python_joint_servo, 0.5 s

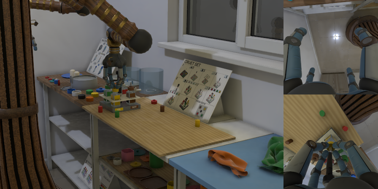R joints 37 52 -109 116 47 -93 -9, 454 -7 158, 1 0 -100, -6 100 0, 25, tips 0 -22 179, 21 0 178, 0 22 179, -24 0 181. L joints 20 68 101 130 -66 -96 -20, 111 655 310, 0 0 -100, 66 -75 0, 195, tips 0 110 179, 110 0 179, 0 -110 179, -110 0 179. Torso joints 561. Base. Camera -548 -2062 698, 48 84 -25, 87 -49 0
right.servo_j([0.647, 0.903, -1.899, 2.026, 0.826, -1.616, -0.156])
right.gripper.move(0.025)
right.move_thumb(0.000, -0.022, 0.179)
right.move_index(0.021, 0.000, 0.178)
right.move_middle(0.000, 0.022, 0.179)
right.move_ring(-0.024, 0.000, 0.181)
left.servo_j([0.356, 1.185, 1.758, 2.277, -1.153, -1.682, -0.356])
left.gripper.move(0.195)
left.move_thumb(0.000, 0.110, 0.179)
left.move_index(0.110, 0.000, 0.179)
left.move_middle(0.000, -0.110, 0.179)
left.move_ring(-0.110, 0.000, 0.179)
torso.move(0.561)
base.move(0.000, 0.000, 0.000)

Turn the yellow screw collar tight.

right.servo_j([0.650, 0.896, -1.905, 2.012, 0.822, -1.608, -0.134])
right.move_thumb(0.000, -0.022, 0.178)
right.move_index(0.022, 0.000, 0.179)
right.move_middle(-0.001, 0.022, 0.179)
right.move_ring(-0.022, 0.000, 0.179)
left.servo_j([0.357, 1.186, 1.757, 2.278, -1.154, -1.684, -0.357])
torso.move(0.560)
